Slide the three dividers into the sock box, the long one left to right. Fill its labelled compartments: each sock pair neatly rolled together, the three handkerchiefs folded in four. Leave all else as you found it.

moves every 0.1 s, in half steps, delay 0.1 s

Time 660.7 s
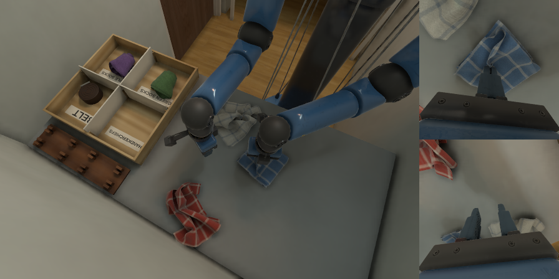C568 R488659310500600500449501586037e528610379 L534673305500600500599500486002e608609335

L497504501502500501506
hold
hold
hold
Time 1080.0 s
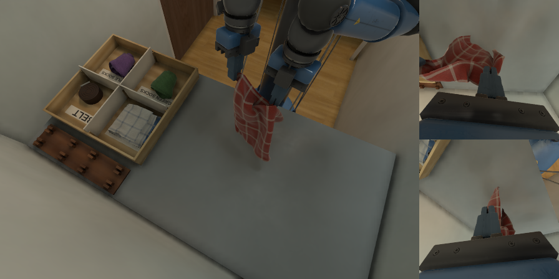C568 R512610343495596473581519556002e508582433 L538611324489598482582499443002e614583365

R518476489495494504500 L524474498495494504500
R517478491495496504500 L523478497495494504500
R517480494496496502500 L522480499496496502500
R515484497496496502500 L519482499496496502500
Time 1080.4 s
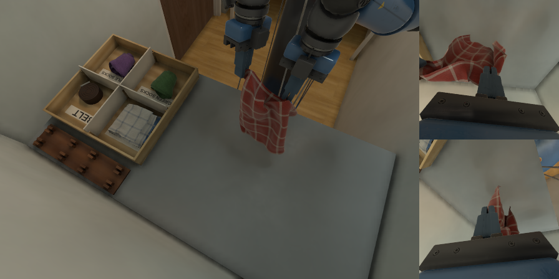C568 R516605341493595470578524558002e507582430 L544605324487597478585499447002e618582367

R515486497495496504500 L517484498495496504500
R514490499495494504500 L516488500495496504500
R512492500495494504500 L513490501496496502500
hold
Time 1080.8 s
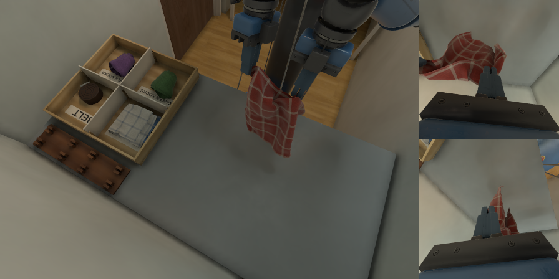C568 R519602341492594466575528560002e506582430 L548602323485595474586500449002e622581369

L502498501499498502500
L500500500
R500500500
hold
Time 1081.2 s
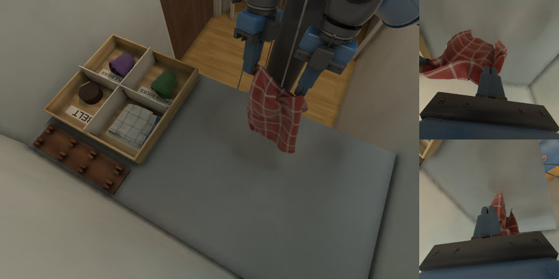C568 R520602341492593465574529560002e506582430 L548602324484595473587501450002e622581369

L500500500
hold
hold
hold
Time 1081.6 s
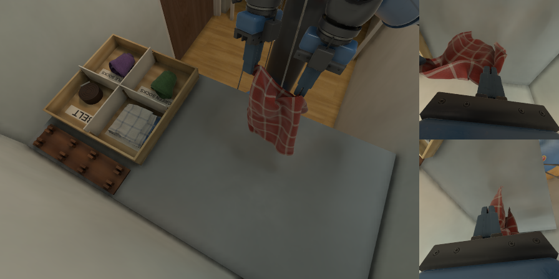C568 R520602341492593465574529560002e506582430 L548602323484595473587501450002e622581369

hold
hold
hold
hold
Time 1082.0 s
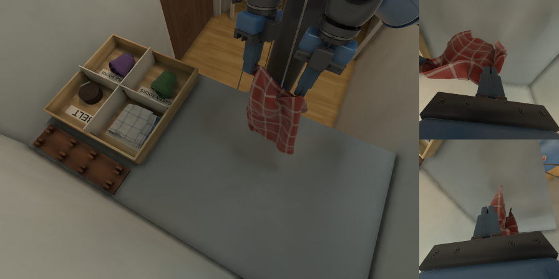C568 R520602341492593465574529560002e506582430 L548602323484595473587501450002e622581369

hold
hold
hold
hold
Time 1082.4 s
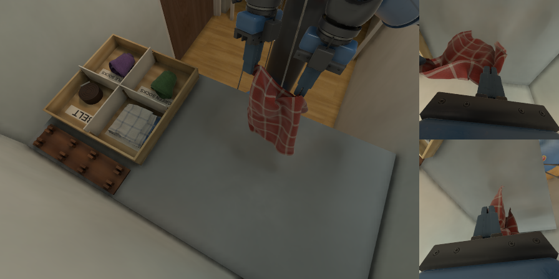C568 R520602341492593465574529560002e506582430 L548602323484595473587501450002e622581369

hold
hold
hold
R500512500503500499500 L500512500501500498500
R498526499505498499500 L500526500504500498500
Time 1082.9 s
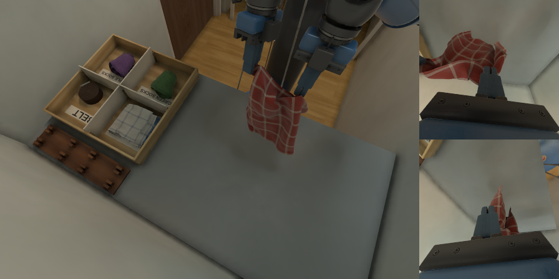C568 R520602341492594466574529561002e506582430 L548602323484595474587500450002e622581369

R497532498505498499500 L499532497505500496500
R497530498505498499500 L499530495505502496500
R498530496506496497500 L497530494506502497500
R498530492 L496530491506500497500
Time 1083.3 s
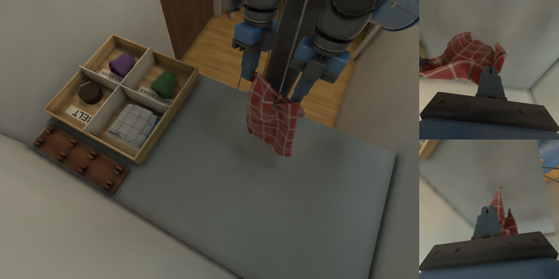C568 R519609340494595470574525563002e507582430 L548609323487597477586500449002e621581370

R495530485506498497500 L496530484505500496500
R492530477507500495500 L493530475506500497500
R491530467507500495500 L493530468506500497500
R489532463507500495500 L490530462507500495500
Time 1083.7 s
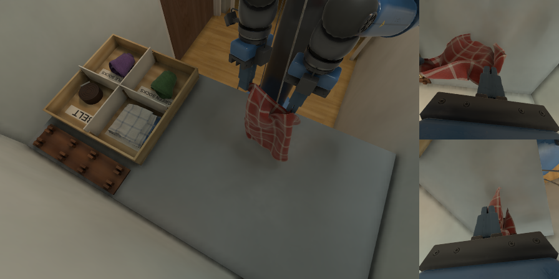C568 R518616336497597475574519565002e509583425 L547616318490598482586500449002e616582369

R488530461506500497500 L487532462507500495500
R488530461505500499500 L489530463506500497500
R489530463504500498500 L490530462504500498500
R489530463505500496500 L490530462504498498500
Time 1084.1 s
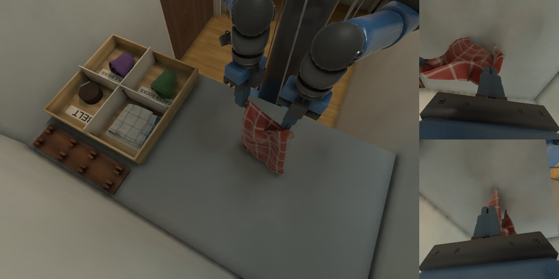C568 R515623327499598480574514566002e510583416 L544623310493599488586500449002e609583365

R490530462505500496500 L490530462504500498500
R489530459504500498500 L488530461504500498500
R487532458504500498500 L487532458504500498500
R486532457504500498500 L488532456504500498500
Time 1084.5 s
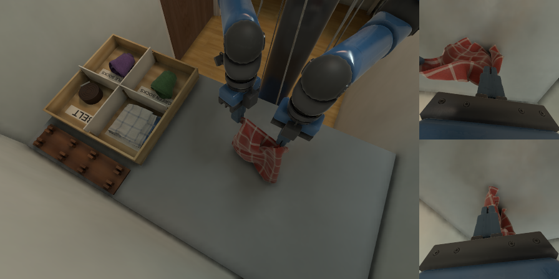C568 R513630319502599483574510566002e510583406 L542630301495599491586500449002e602583359

R488532456504500498500 L487532455504500498500
R488532456504500498500 L486534457504500498500
R487532458503500499500 L487532458504500498500
R487530458503500499500 L489530459
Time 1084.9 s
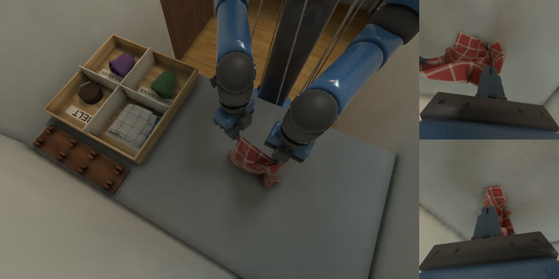C568 R510638309504599487575506566002e510581396 L539638292497600495586500449002e595583351

R488528461504500498500 L488528461503500499500
R489526463 L490526462
R489526463503500499500 L490524462501500498500
R491524464503500499500 L491524464501500498500
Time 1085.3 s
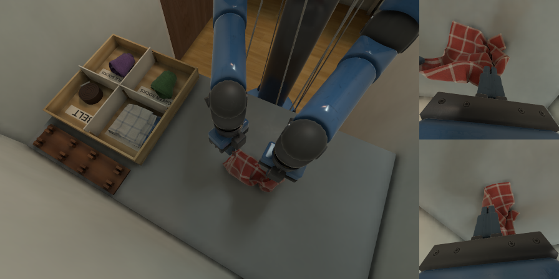C568 R507644300505599489575504566002e508579385 L536644283498600497586500449002e589581344

R491522464501500498500 L490522466504500498500
R490520466501500498500 L490520466
R490520469504500498500 L490520466503500499500
R491516472 L492518470
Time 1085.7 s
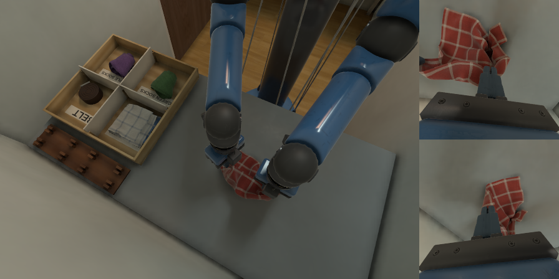C568 R505649292506599491575501567002e507574374 L534649275500600499586500449002e583578336

R494508483 L496508484501498498500
R499502495 L498502496
R502498501500500500500
L501498503
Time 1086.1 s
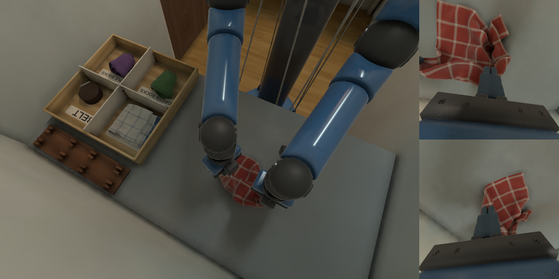C568 R504651289507599492575500567002e506572371 L533652272500600500586500450002e581576333

hold
R500500500
R496504495499500502500 L498504496499500502500
R485516482493500505500 L486524488493500505500
